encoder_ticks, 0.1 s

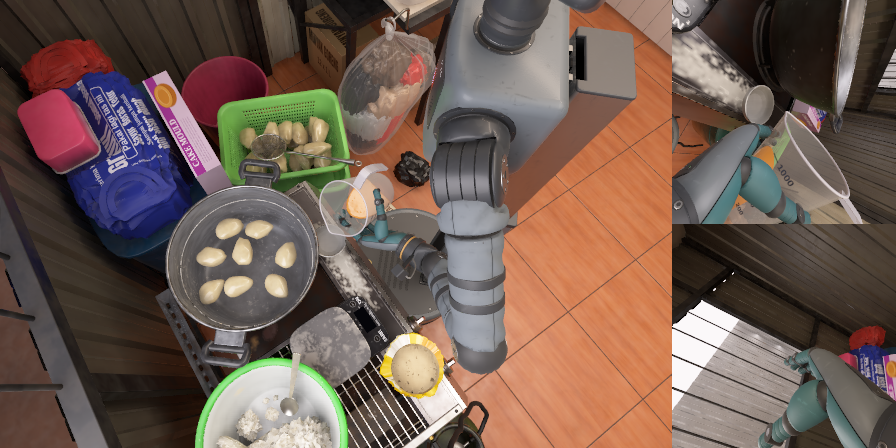R joints 48 45 -23 138 29 -62 142, 469 -83 1340, 50 86 15, 87 -49 -10, 96, tips 15 -12 123, 21 106 124, 4 106 125, -13 107 122, -28 104 102. L joints -28 49 -60 102 64 47 93, 212 89 866, 59 -77 24, -62 -24 75, 96, tips 16 13 122, 21 -115 120, 4 -108 125, -13 -105 122, -28 -101 104. Torso joints 806. Camera 183 470 1750, 7 -34 -94, -98 -20 -1
2599,2565,1788,3614,2374,1342,3662,96,15,-12,123,21,106,124,4,106,125,-13,107,122,-28,104,102,1728,2602,1364,3213,2773,2587,3110,96,16,13,122,21,-115,120,4,-108,125,-13,-105,122,-28,-101,104,806

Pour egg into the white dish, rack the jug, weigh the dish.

2598,2566,1788,3615,2374,1343,3663,96,15,-12,123,21,106,124,4,106,125,-13,107,122,-28,104,102,1754,2595,1348,3189,2760,2574,3162,95,15,-4,125,19,-94,128,5,-98,126,-12,-99,123,-28,-101,105,806
